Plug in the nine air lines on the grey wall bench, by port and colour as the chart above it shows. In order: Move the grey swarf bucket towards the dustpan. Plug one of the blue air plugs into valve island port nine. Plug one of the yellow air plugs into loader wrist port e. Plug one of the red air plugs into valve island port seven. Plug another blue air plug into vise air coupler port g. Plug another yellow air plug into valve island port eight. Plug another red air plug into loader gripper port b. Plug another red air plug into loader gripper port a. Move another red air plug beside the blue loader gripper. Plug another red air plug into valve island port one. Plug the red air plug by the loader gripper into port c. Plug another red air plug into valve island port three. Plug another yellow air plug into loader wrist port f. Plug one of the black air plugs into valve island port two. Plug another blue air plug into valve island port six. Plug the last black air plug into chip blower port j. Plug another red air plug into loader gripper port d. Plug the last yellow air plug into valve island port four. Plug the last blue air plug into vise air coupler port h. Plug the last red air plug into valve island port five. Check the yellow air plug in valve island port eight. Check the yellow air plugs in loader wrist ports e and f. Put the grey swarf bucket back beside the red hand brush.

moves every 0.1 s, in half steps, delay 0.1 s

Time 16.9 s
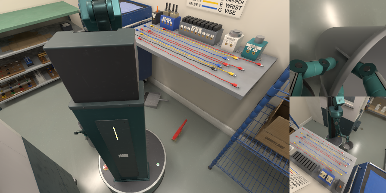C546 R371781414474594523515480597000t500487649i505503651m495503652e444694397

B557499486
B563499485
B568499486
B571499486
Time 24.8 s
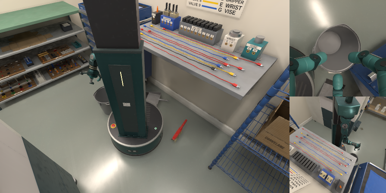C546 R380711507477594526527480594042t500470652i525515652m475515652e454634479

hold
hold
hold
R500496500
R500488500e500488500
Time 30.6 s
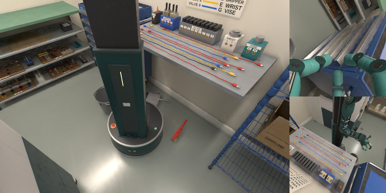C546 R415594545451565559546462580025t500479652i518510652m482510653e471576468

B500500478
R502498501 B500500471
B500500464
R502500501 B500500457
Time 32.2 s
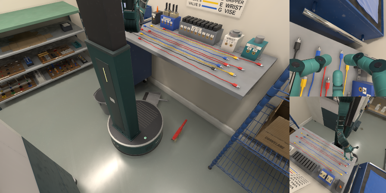C546 R485594558497565576586462535025t500479652i518510652m482510653e482576464

B500500410
R500500500 B500500410
B500500411
B500500413
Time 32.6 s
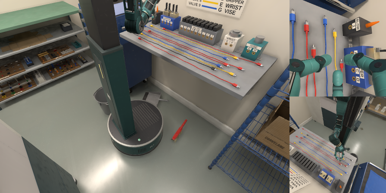C546 R512594551517565574592462512025t500479652i518510652m482510653e485576460

B500500416
B500500419
B500500422
B500500426
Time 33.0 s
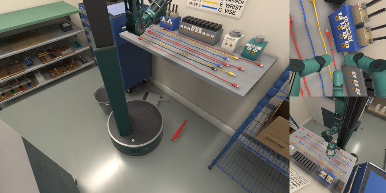C546 R534594538534565568592462490025t500479652i518510652m482510653e486576456

B500500431
B500500437
R499500502 B500500442
B500500448
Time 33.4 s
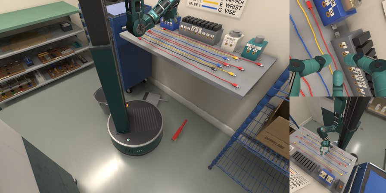C546 R551594522548565560588462471025t500479652i518510652m482510653e487576451

B500501454
B500501460
B500501467
B500501475
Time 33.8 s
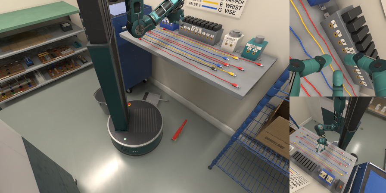C546 R559594513554565554584462462025t500479652i518510652m482510653e487576450

B500501483
R497500501 B500501490
hold
R499500502
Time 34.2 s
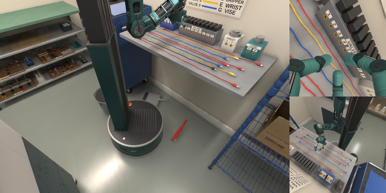C546 R561594509556565552582462458025t500479652i518510652m482510653e487576448

hold
hold
hold
R483504519500488500500
R465510541500476500500
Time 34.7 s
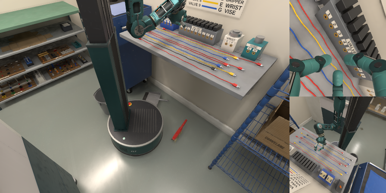C546 R561594509556565552583462458025t500479652i518510652m482510653e487576449

R445514566500464500500
R435516581500456500500
R429518589500452500500
R427520593500450500500
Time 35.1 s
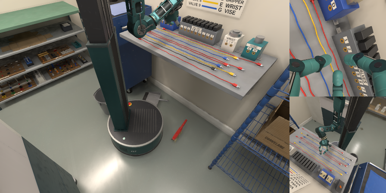C546 R549597523541565564590462482025t500479652i518510652m482510653e489576449

R427520593502448501500
R426520595502448501500
R427520593502448501500
R426520595502448501500
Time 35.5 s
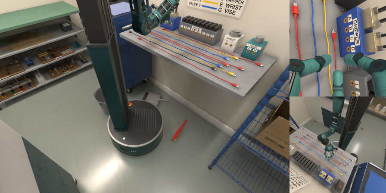C546 R531602545512564576590461518025t500479652i518510652m482510653e497575458

R428518595504448502500
R426518596504448502500
R426520596504448502500
R428520595504450502500
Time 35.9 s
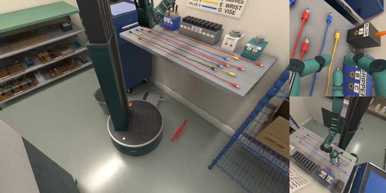C546 R517605562487563577580461545025t500479652i518510652m482510653e502573469

R432522591504452502500
R441526581504456502500
R460536552502472501500
R482542523500488500500
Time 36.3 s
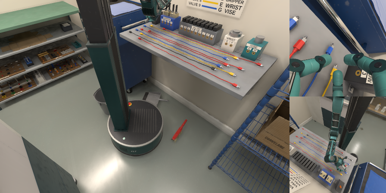C546 R502612581462560570561460568025t500479652i518510652m482510653e508562493

R495530502
R501510498
hold
hold
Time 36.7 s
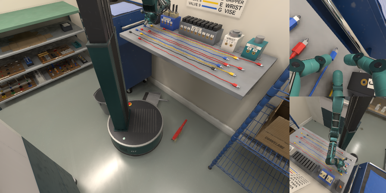C546 R501616581461560569561460569025t500479652i518510652m482510653e509560494

hold
hold
hold
R503500499
hold
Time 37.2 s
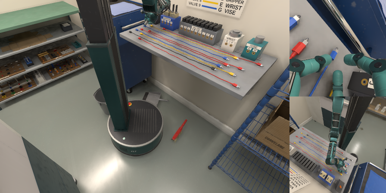C546 R501616581461561569561460569025t500479652i518510652m482510653e509561494

hold
hold
hold
R500498500e500506500
Re500518500
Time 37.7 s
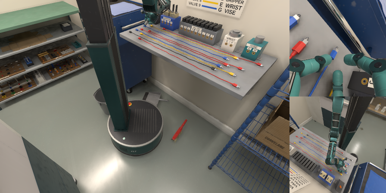C546 R502616581461561569561460569025t500479652i518510652m482510653e509560494

R500498500e499528497
Re499536497
Re499540497
Re499544497
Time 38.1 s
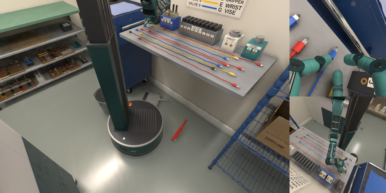C546 R502616581461561569561460569025t500479652i518510652m482510653e509565494

Re501544498
Re500542500
Re501538503
R500500500e501534503
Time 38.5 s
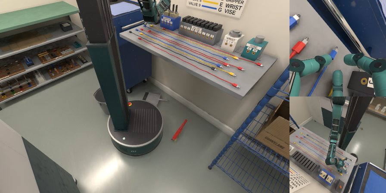C546 R502616581461561569561460569025t500479652i518510652m482510653e508574493

Re501528503
R500502500e501520503
Re501512503
hold
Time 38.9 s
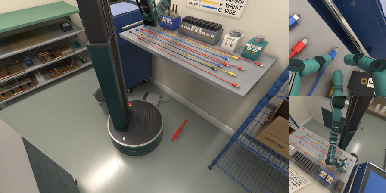C546 R502616581461561569561460569025t500479652i518510652m482510653e508581494

hold
R498502504
R489510519
R480520535
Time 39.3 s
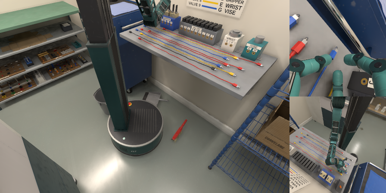C546 R501616582461560569561460569025t500479652i518510652m482510653e508581494

R480530535
R486532527
R492524509500496500500
R494510499500492500500
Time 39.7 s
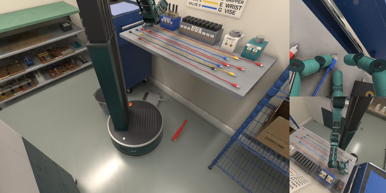C546 R498622589461560569561460569025t500479652i518510652m482510653e508578499

R494502493500488500500
R494500493500488500500
R493500495500488500500
R493500495500488500500
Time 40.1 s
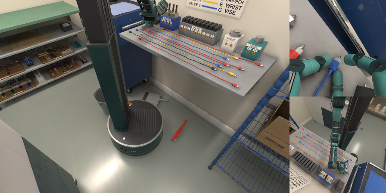C546 R497623587455560566555460574025t500479652i518510652m482510653e508576500

R494500493500488500500
R492500492500488500500
R493500495500488500500
R493500495500488500500
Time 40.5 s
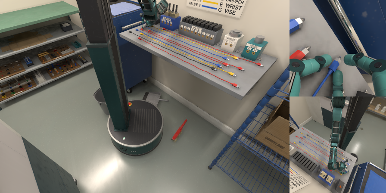C546 R495622586450560562548460578025t500479652i518510652m482510653e509574502

hold
hold
hold
R502502501500506500500
R504508502500510500500
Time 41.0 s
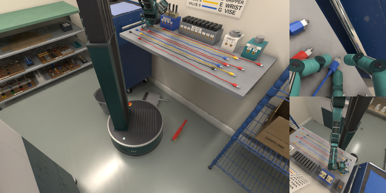C546 R494623585447560560545460580025t500479652i518510652m482510653e509573503

R504514502
R503518499
R503518499498502499500
Rt500497501
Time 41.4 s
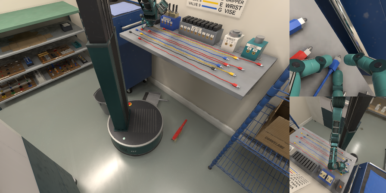C546 R495624586449559563549459577023t500481651i518510652m483510652e509574503

R503516499m497502501
Rt500495502
Rt500499502i498499500m500500501
Rt500501502i496498500m502499501
Rt500502501
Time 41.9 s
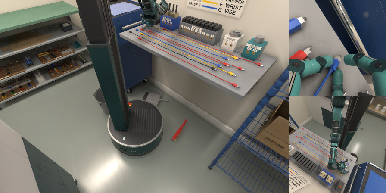C546 R495624586450559563549460577020t500483651i517510652m484509652e509574503

Rt500500501i496498500m500500501
Rt500497501i496498500m498501501
Ri496498500
R498514499i496498500
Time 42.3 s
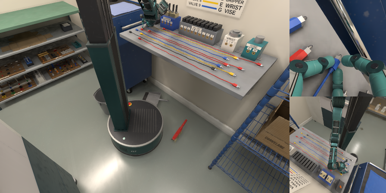C546 R495624586450560563549460577015t500484651i513507652m486508652e509574503

Ri496498500
Ri496498500
Ri496497500
Ri495497500
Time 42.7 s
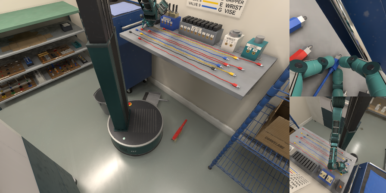C546 R495624586450560563549460577012t500484651i509505653m486508652e509574503

Rt500498501i499499499m499500500
Rt500509496i487492491m513492493
Rt500520489i475486478m526485482
Rt500527483i469482469m534481472
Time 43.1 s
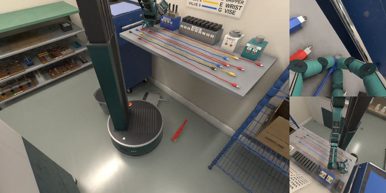C546 R495624586450560563549460577008t500485651i505503651m487508651e509574503

Rt500524484i470483470m530483474
Ri472484473m530483475
Ri472484473m530483474
R502514496
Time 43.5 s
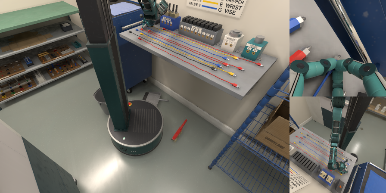C546 R495624586450559563549459577000t500489649i502501648m490506650e509574503

Ri490494493
Ri514508508
Ri518510508
Rt500521486i516509508
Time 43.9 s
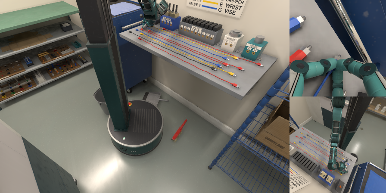C546 R495624586450559563549460577003t500490649i506503651m490506650e509574503

Ri502501500
Ri494496497
hold
hold
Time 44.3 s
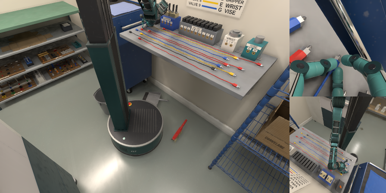C546 R495624586450560563549460577008t500490648i512507654m490506650e509574503

hold
hold
R502492496
R503468493498502499500
R513442486500514500500
